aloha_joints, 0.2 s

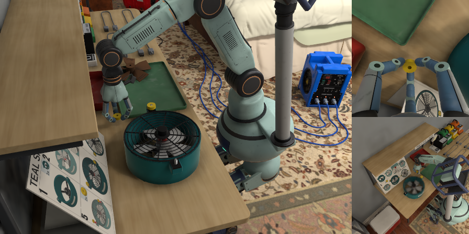R joints -5 11 95 -2 61 -89, 479 38 48, 0 -1 -100, -9 100 -1, 24, tips 0 -21 146, 17 10 145, -16 10 146. Torso joints 86. Base. Camera 529 974 772, -22 -75 -62, -96 27 1
[-0.088, 0.200, 1.652, -0.030, 1.068, -1.560, 0.17, 0.000, -0.021, 0.146, 0.017, 0.010, 0.145, -0.016, 0.010, 0.146, 0.086, 0.000, 0.000, 0.000]

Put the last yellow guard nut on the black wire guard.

[-0.105, 0.145, 1.563, -0.033, 1.209, -1.755, 0.07, 0.000, -0.015, 0.144, 0.011, 0.006, 0.142, -0.009, 0.005, 0.142, 0.086, 0.000, 0.000, 0.000]
